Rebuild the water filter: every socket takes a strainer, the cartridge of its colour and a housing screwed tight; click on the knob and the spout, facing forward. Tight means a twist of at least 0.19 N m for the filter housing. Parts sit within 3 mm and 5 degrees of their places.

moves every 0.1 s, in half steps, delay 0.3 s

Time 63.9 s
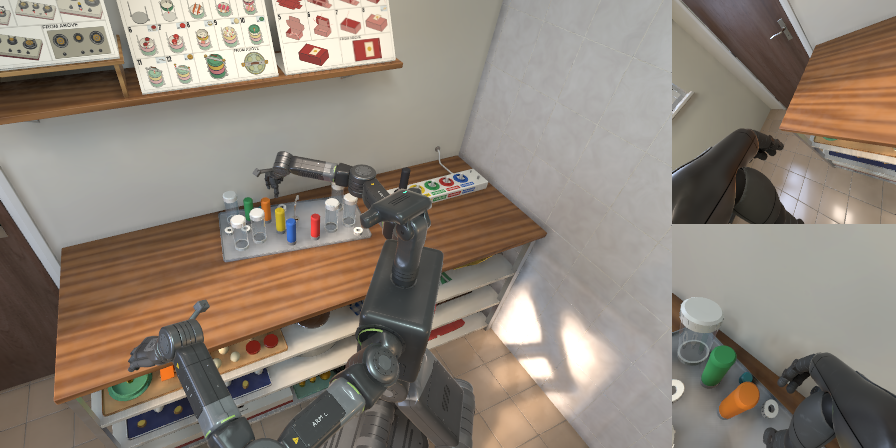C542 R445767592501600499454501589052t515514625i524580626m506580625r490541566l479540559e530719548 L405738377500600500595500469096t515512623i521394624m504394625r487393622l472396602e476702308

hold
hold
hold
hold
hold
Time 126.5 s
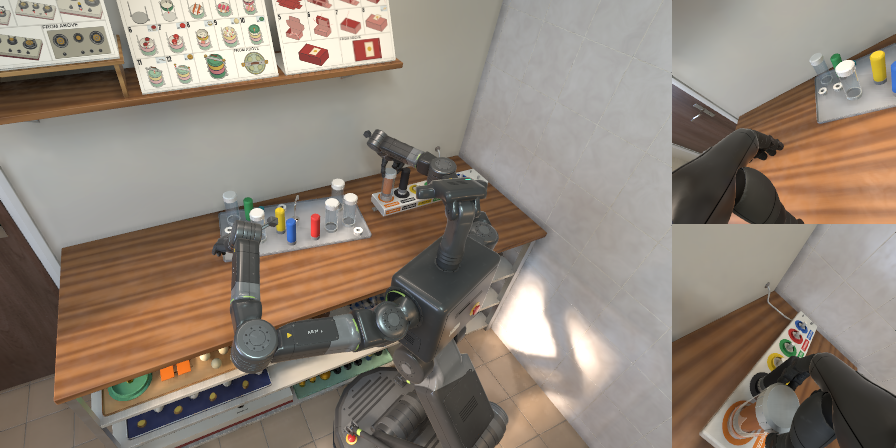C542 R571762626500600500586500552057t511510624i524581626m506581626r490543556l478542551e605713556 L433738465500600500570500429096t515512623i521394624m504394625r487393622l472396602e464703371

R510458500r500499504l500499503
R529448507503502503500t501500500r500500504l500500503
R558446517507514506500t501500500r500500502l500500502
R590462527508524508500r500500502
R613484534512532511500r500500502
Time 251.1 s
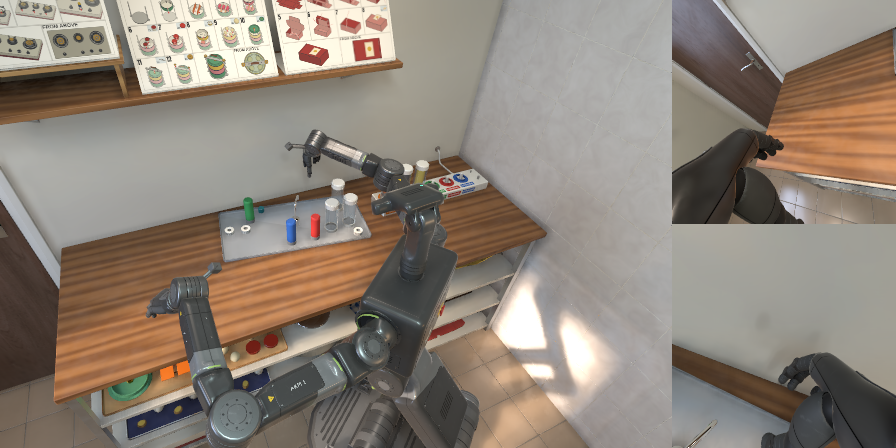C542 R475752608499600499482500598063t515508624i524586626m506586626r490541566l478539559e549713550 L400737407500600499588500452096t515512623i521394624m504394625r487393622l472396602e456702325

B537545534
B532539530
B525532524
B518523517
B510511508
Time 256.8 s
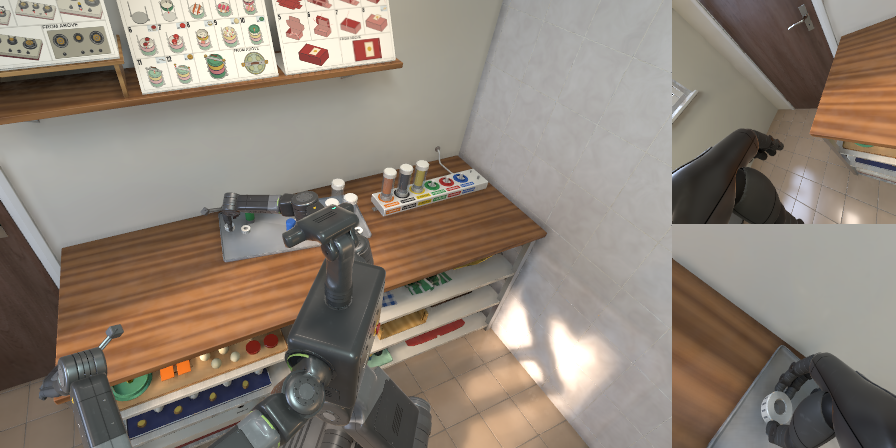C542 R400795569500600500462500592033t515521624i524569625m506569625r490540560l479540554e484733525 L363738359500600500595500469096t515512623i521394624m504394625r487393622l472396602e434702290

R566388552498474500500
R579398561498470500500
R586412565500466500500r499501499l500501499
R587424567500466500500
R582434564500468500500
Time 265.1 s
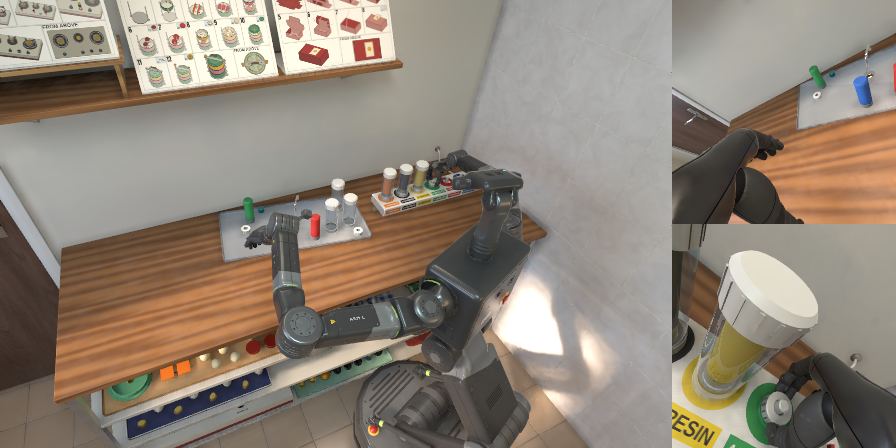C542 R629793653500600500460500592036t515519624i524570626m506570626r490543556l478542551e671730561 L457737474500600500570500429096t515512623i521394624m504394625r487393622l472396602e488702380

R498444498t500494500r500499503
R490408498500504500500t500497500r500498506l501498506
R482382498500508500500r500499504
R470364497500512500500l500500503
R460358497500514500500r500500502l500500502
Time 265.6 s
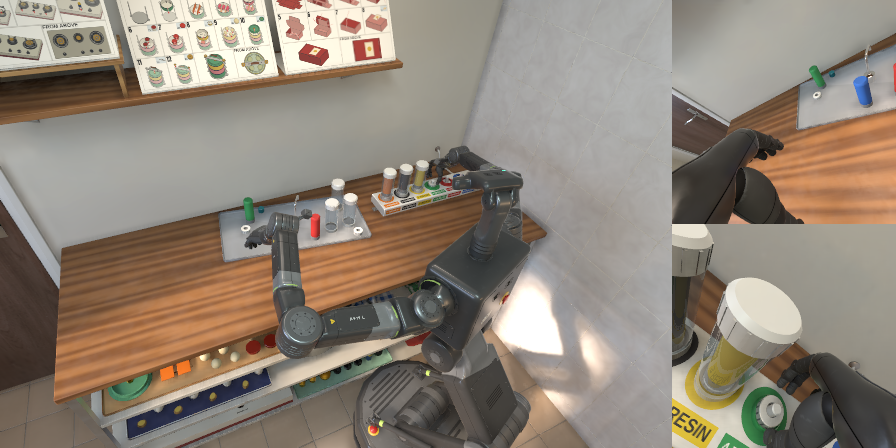C542 R629786653501600500457501590052t515513624i524579626m506579626r490542559l478541554e671728561 L457737474500600500570500429096t515512623i521394624m504394625r487393622l472396602e488702380

R448370496500518500500m501500499r500500502e464454514
R445394498500520500500r500500502
R449442497500520500500r500500502l501500501
R460488497500516500500
R478510497r500499501
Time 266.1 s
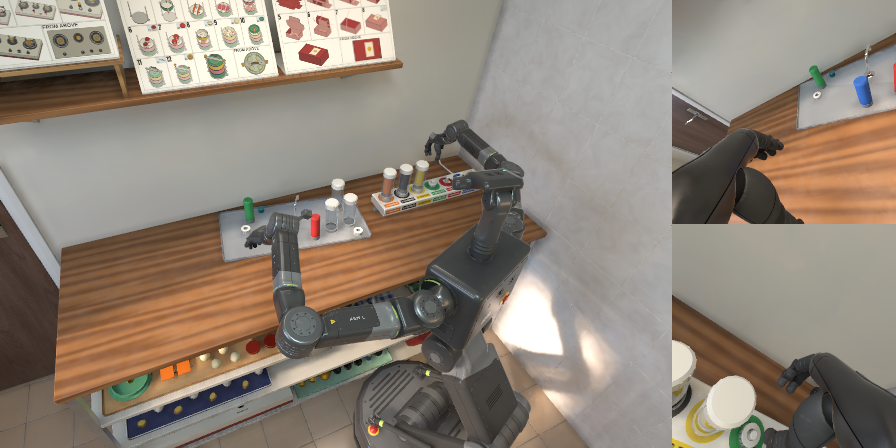C542 R620755653500600500468500595052t515513624i524580626m506580625r490541564l478539558e668719563 L457737474500600500570500429096t515512623i521394624m504394625r487393622l472396602e488702380

Rr500499501
hold
R502496498500500500500
R500496498
hold
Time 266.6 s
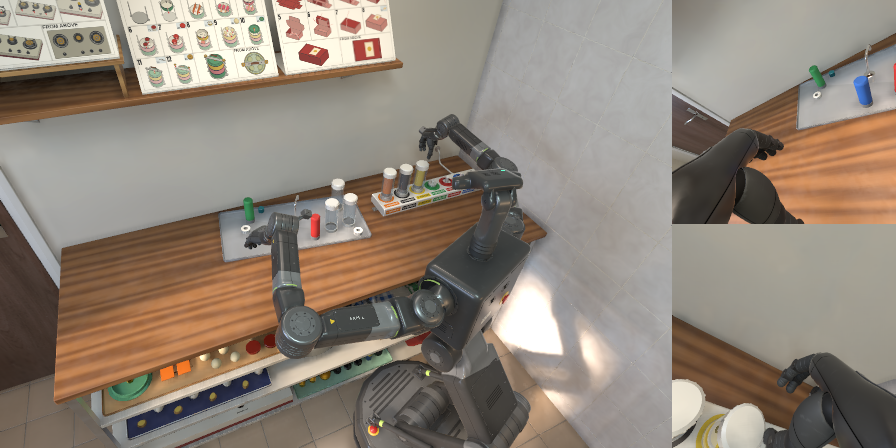C542 R613751653500600500476500597052t515513624i524580626m507580625r490540566l479539559e662716565 L457737474500600500570500429096t515512623i521394624m504394625r487393622l472396602e488702380

B502503502
B506512509
B512524518
B517536527
B522546534
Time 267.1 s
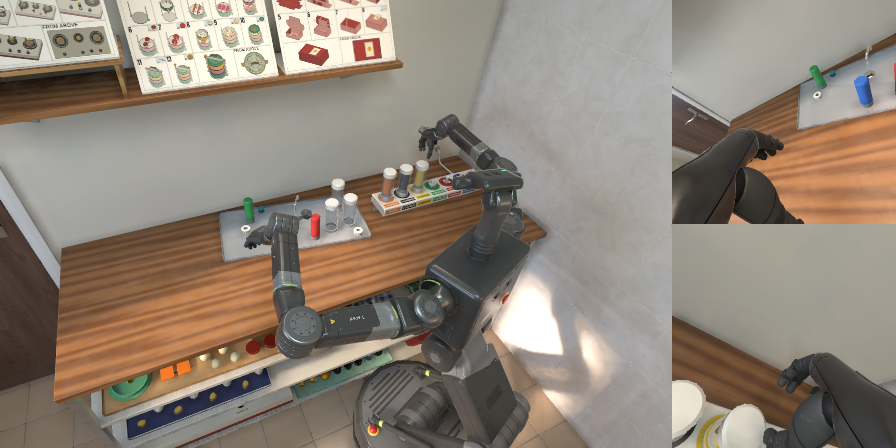C542 R613751653500600499476501597052t515513624i524580626m507580625r490540566l479539559e661716565 L457737474500600500570500429096t515512623i521394624m504394625r487393622l472396602e487702379

B525553538
B527556540
B527556541
B524551538
B521545533
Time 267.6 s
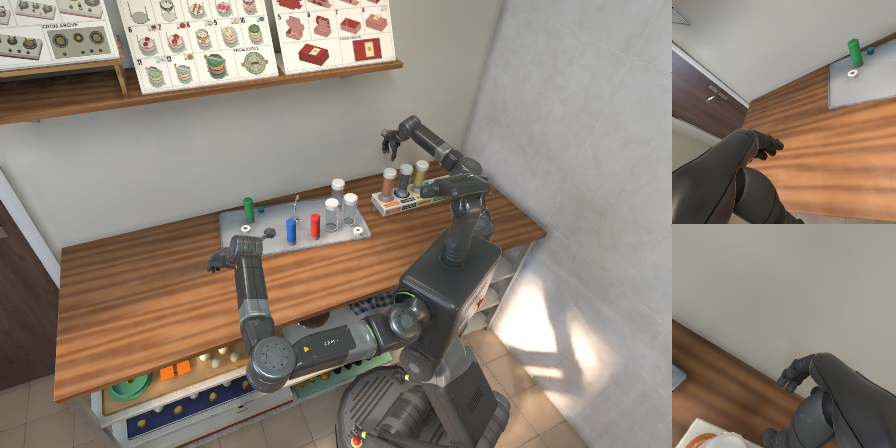C542 R564751643500600500465500594052t515513624i524580626m507580625r490540566l479539559e629716562 L430738447500600500578500438096t515512623i521394624m504394625r487393622l472396602e474702359

B517535526
B511523517
B505511509
B505507506
B512513512
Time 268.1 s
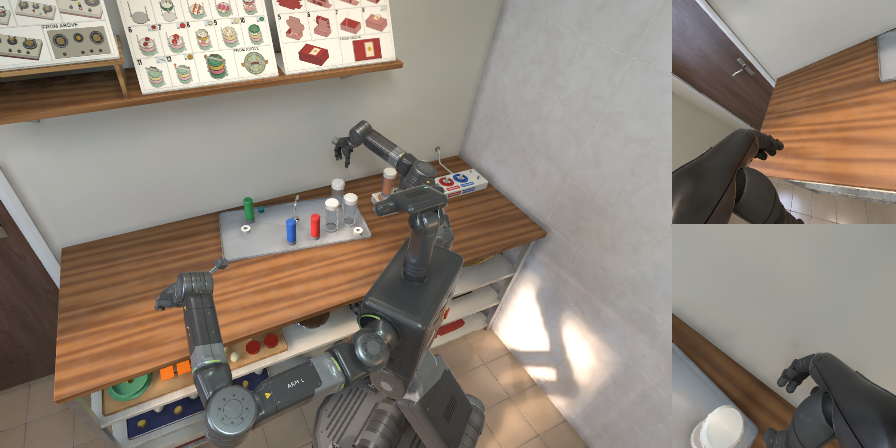C542 R515751626501600500454500589052t515513624i524580626m507580625r490540566l479539559e587716554 L405738415501600500585500448096t515512623i521394624m504394625r487393622l472396602e460702333

B522524522
B530535531
B536542537
B539548541
B539548541
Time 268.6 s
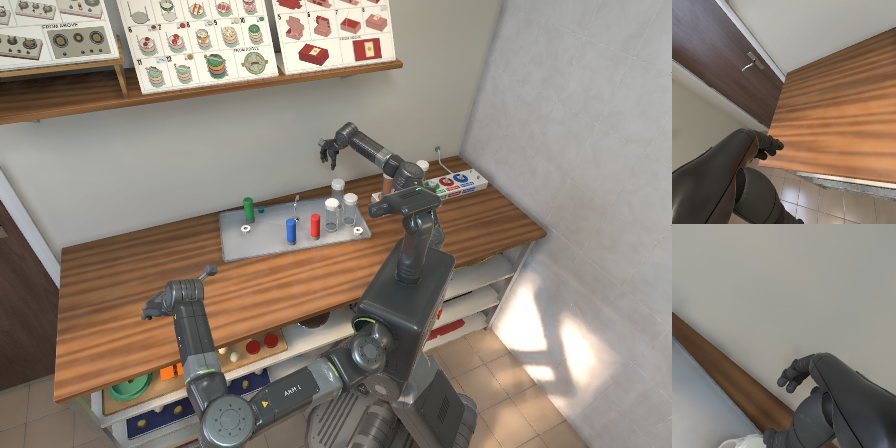C542 R497752622499600499450500586052t515513624i524580626m507580625r490540566l479539559e571716551 L399736406499600499588500452096t515512623i521394624m504394625r487393622l472396602e455702325

B538546540
B534540536
B528533530
B520524522
B511513512
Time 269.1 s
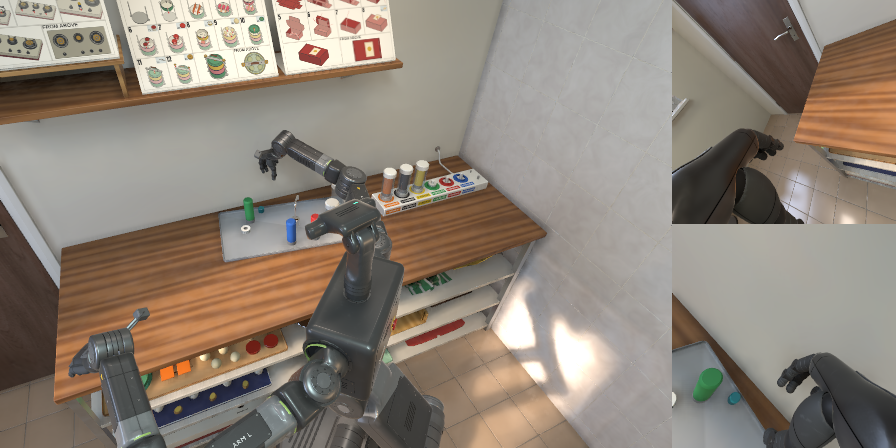C542 R436751597501600500437501578052t515513624i524580626m507580625r490540566l479539559e522716540 L370738369501600500594500466096t515512623i521394624m504394625r487393622l472396602e440702299

hold
hold
hold
hold
hold
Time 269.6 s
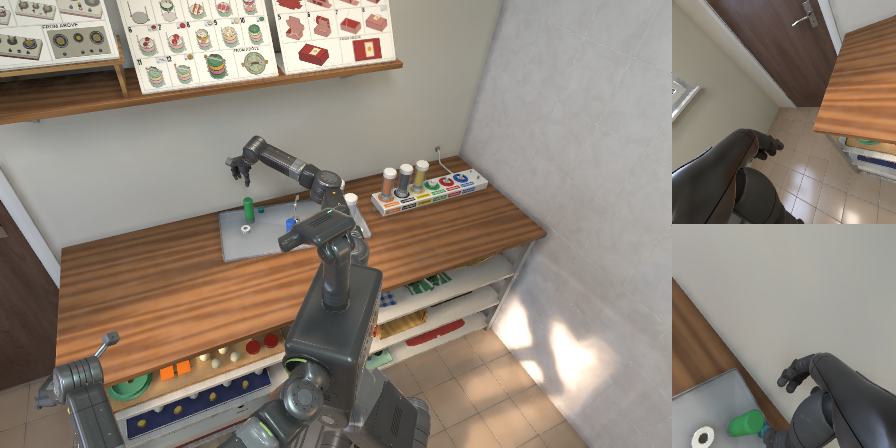C542 R416751587501600500433500574052t515513624i524580626m507580625r490540566l479539559e501716533 L363737355500600500596500471096t515512623i521394624m504394625r487393622l472396602e436702287

hold
hold
hold
hold
hold
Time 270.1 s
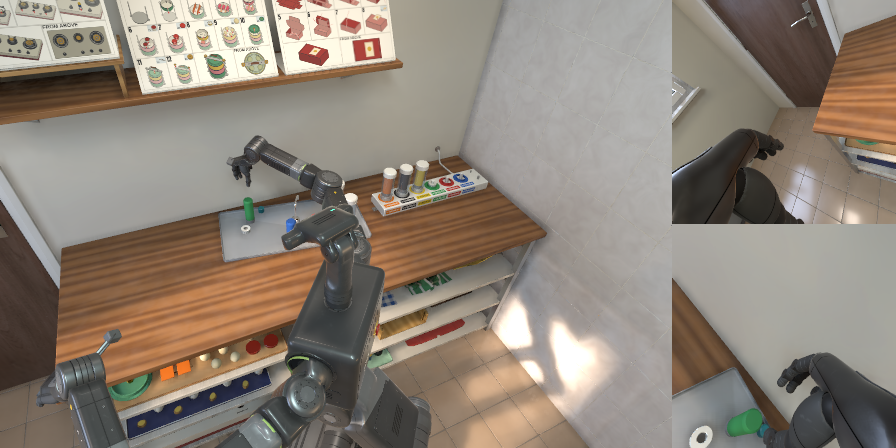C542 R416751587501600500433501574052t515513624i524580626m507580625r490540566l479539559e501716533 L363738356501600500596499471096t515512623i521394624m504394625r487393622l472396602e436702287

R500498498
R500510498
R504532499
R506558501
R507580504500502500500
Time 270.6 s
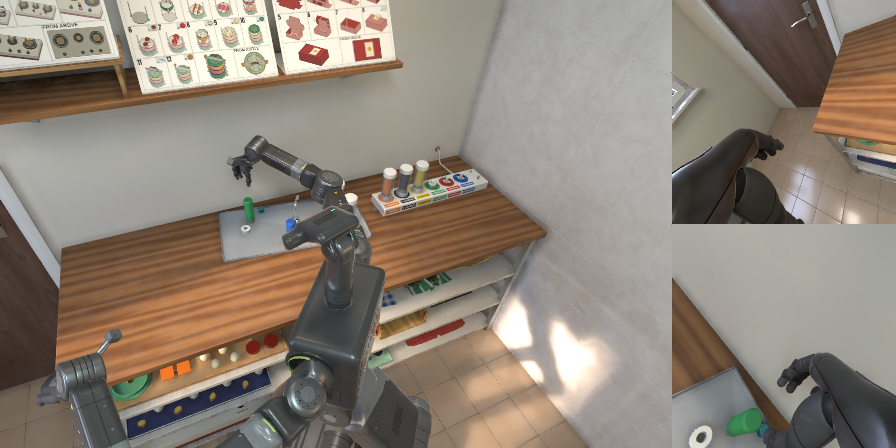C542 R416751587500600500433501574052t515513624i524580626m507580625r490540566l479539559e501716533 L363737356500600500596500471096t515512623i521394624m504394625r487393622l472396602e436702287

R507582506
R505568503
R504540501
hold
R502500498
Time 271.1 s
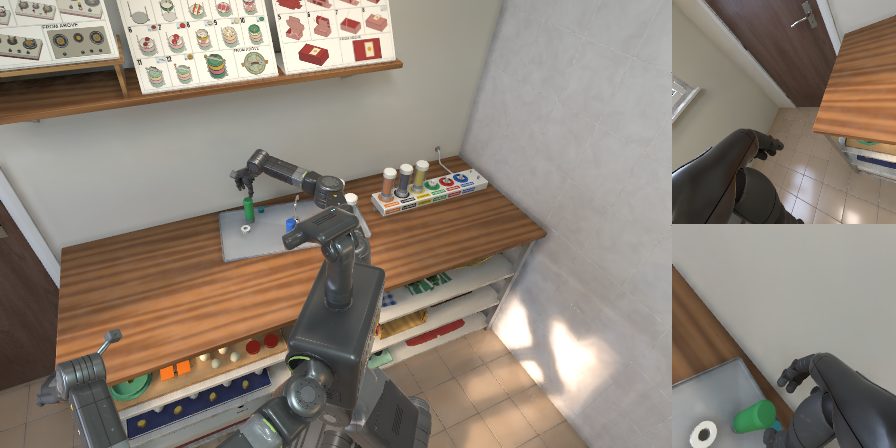C542 R417768588501600499434501575052t515513624i524580626m507580625r490540566l479539559e502722533 L363737356500600500596500471096t515512623i521394624m504394625r487393622l472396602e436702287

hold
hold
R502508498
R502520498
R502530498
R502528498
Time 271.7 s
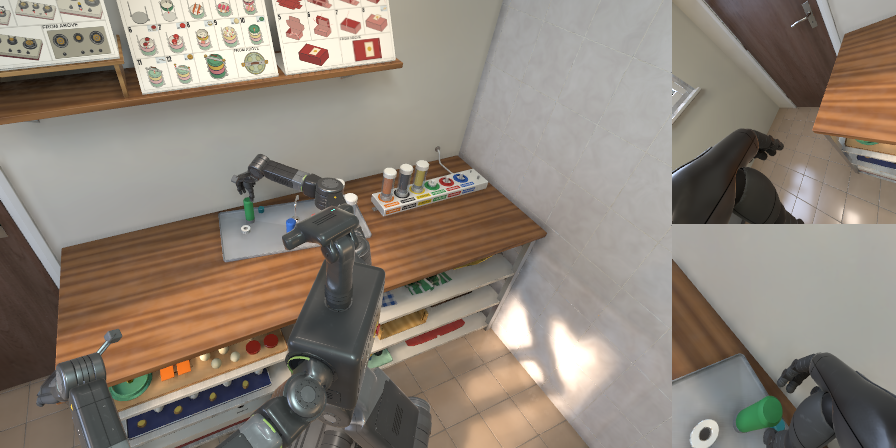C542 R417772588500600500434501575052t515513624i524580626m507580625r490540566l479539559e503724533 L363737356500600500596500471096t515512623i521394624m504394625r487393622l472396602e436702287

R502526498
R504522499
R502512498
R502504498
hold
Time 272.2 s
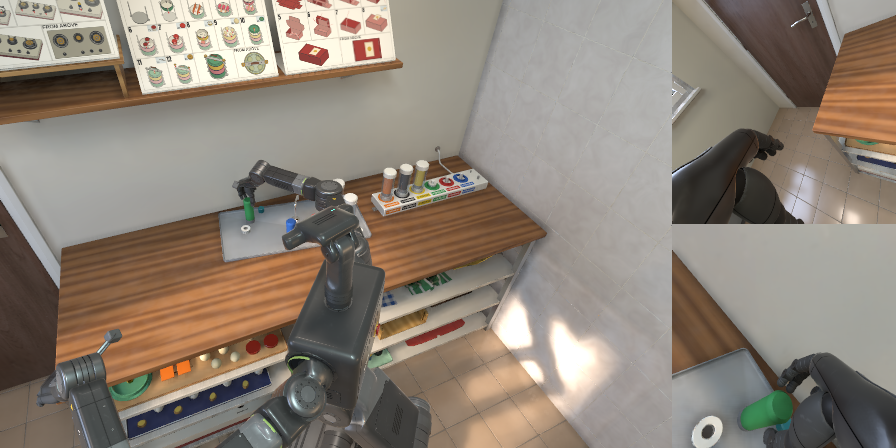C542 R417779588501600500434501575052t515513624i524580626m507580625r490540566l479539559e503726533 L363737356500600500596500471096t515512623i521394624m504394625r487393622l472396602e436702287

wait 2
Rt500505500i500494499m500495500
hold
Rt500505500i500494500m500495500
Rt500504500i500496500m500495500
Rt500504500i500495500m500496500
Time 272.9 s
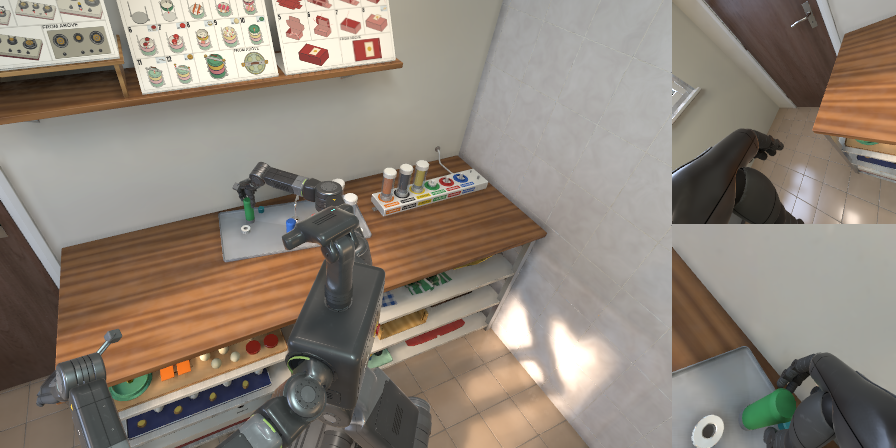C542 R418781589500600500434501575047t515516624i524577625m507577625r490540566l479539559e503727533 L363737356500600500596500471096t515512623i521394624m504394625r487393622l472396602e436702287

Rt500504500i500495500m500496500
Rt500504500i500495500m500495500
Rt500499500i499501500
Rt501508498i499497499m499498499r500500499
Rt501517496i499493498m499495498r500500497l500500498
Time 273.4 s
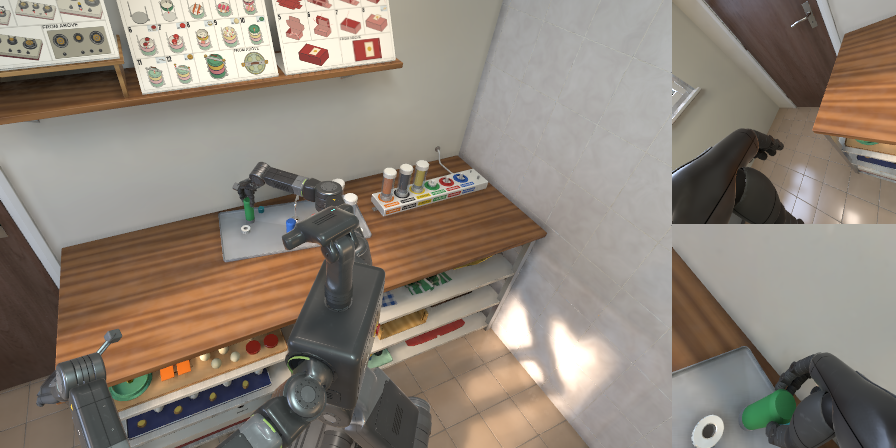C542 R417781589500600500434501575035t515520625i524570626m507571625r490540566l479539559e503727533 L363737356500600500596500471096t515512623i521394624m504394625r487393622l472396602e436702287

hold
Ri499492498m500494498r500500497l501500497
R501484496i499491498m500493498r500500497
R498464491t501515497r500500497l501500498
R494434482500498500500t501516497r500500497l500500498e505472503
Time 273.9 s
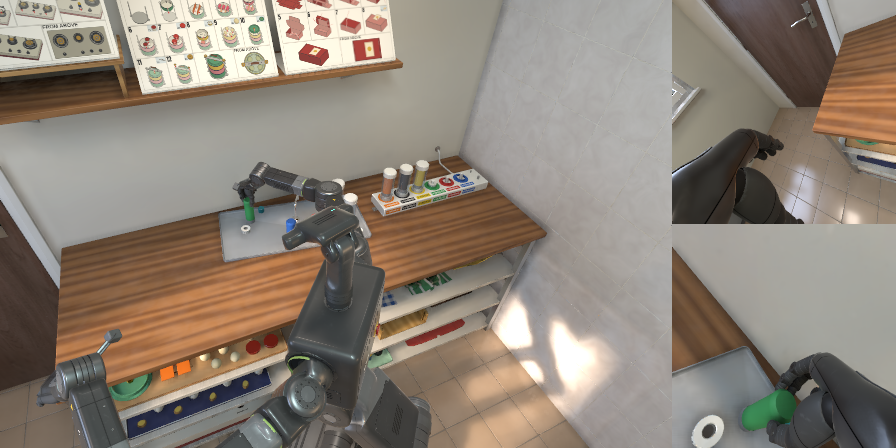C542 R418781589500600500434501575033t515522624i524570625m506570625r490540563l479539557e503727533 L363737356500600500596500471096t515512623i521394624m504394625r487393622l472396602e436702287

R490406471500494500500r500500497l500500498
R487386458500492502500t501519496i498490498m500492497l500500498
R481378447500490500500t501521495i498489498m500491497r500501498l500501498
R478374442500490500500l500501498
R475374437500490500500i499488497m500490497
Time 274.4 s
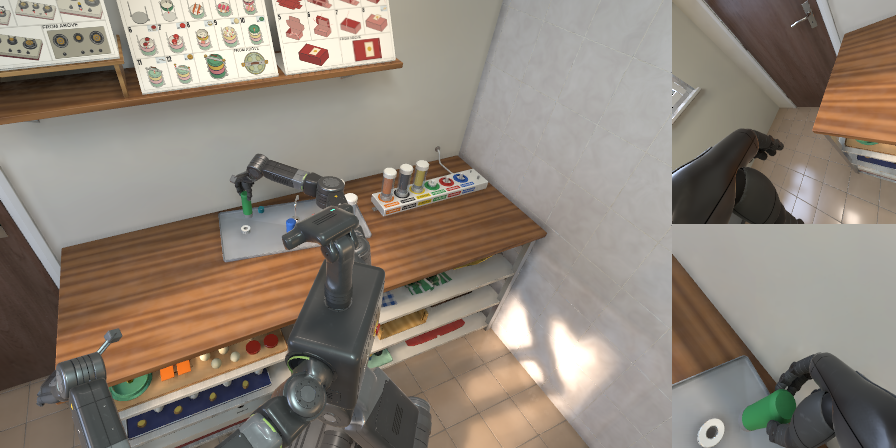C542 R416767585500600500432501573033t515522624i524569625m506570625r490540559l479539554e504722534 L363737356500600500596500471096t515512623i521394624m504394625r487393622l472396602e436702287

R477382439500490500500r500501499l500501499e479460493
R480392444500490500500e475458492
R485412456500492500500e479466491
R491436467500494500500r499501499e483476492
R496460481
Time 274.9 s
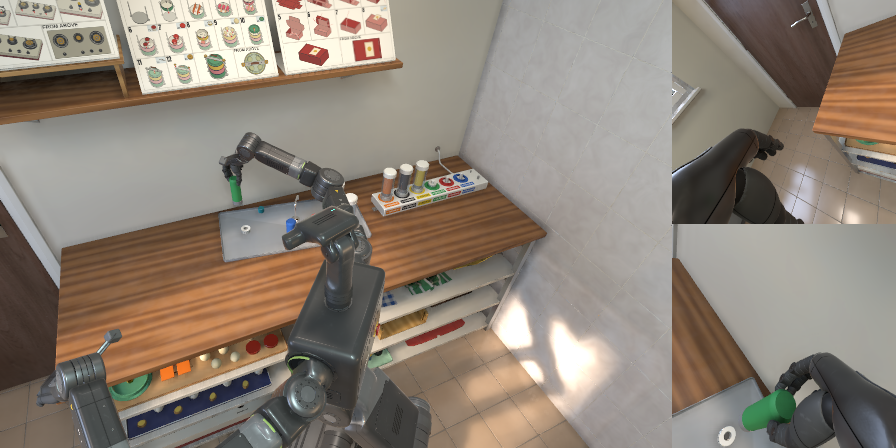C542 R410738571500600500426500567032t515523624i524569626m506570625r490541557l478541552e501714533 L363737356500600500596500471096t515512623i521394624m504394625r487393622l472396602e436702287

R498480489
hold
hold
hold
B498498498
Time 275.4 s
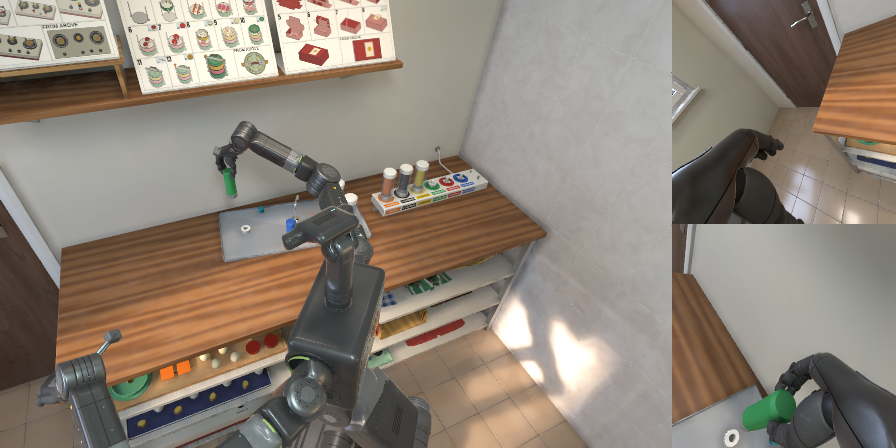C542 R408727565500600500424500565032t515523624i524569626m506569625r490542556l478541551e498708532 L363737356500600500596500471096t515512623i521394624m504394625r487393622l472396602e436702287

B490490493
B480480486
B470470479
B462462474
B458458471
B457458470
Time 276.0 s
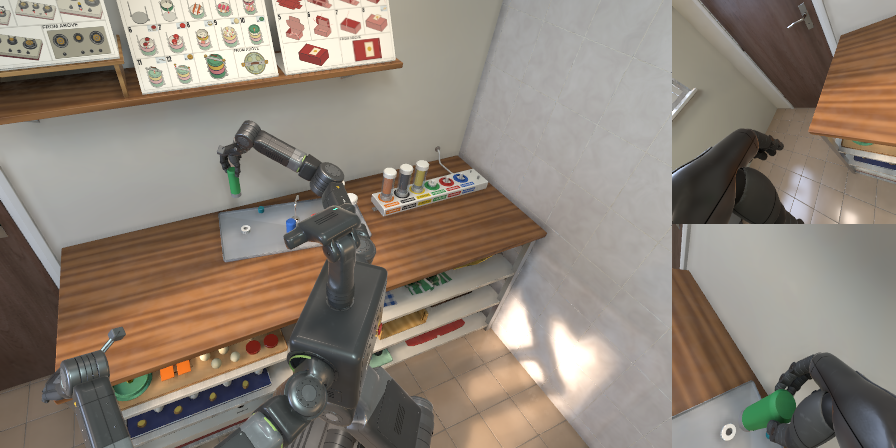C542 R414727568501600500425500566032t515523624i524569626m506570625r490542556l478541551e505708535 L366739360501600500595499469096t515512623i521394624m504394625r487393622l472396602e439702291

B458459471
B464465476
Rt503521495r500501499 B473473481
B482482487
R493498496 B492492494
